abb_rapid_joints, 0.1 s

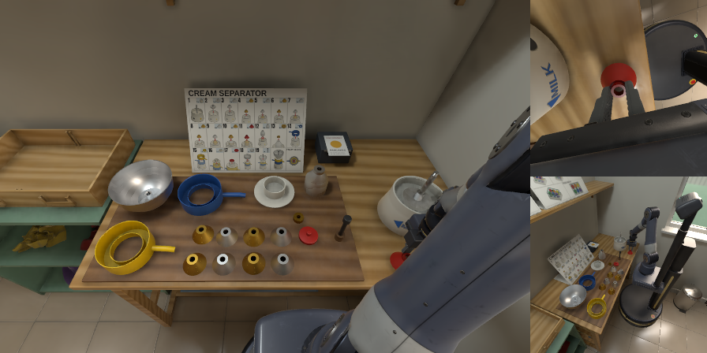R joints 44 26 112 0 42 -136, 298 -232 56, 0 1 -100, -100 -2 0, 23. Torso joints 436. Base. Head 0 48. Camera 19 153 680, 67 0 -74, 0 -100 0
MoveAbsJ [44.4,26.2,112.4,0.2,41.9,-135.5], vmax, fine, tool0;
g_MoveTo 23.0;
Set_torso [436.3];
Set_base [0.0,0.0,0.0];
Set_head [0.2,47.9];

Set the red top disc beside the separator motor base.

MoveAbsJ [44.7,27.6,112.6,0.3,40.0,-135.9], vmax, fine, tool0;
g_MoveTo 15.3;
Set_head [0.2,48.0];
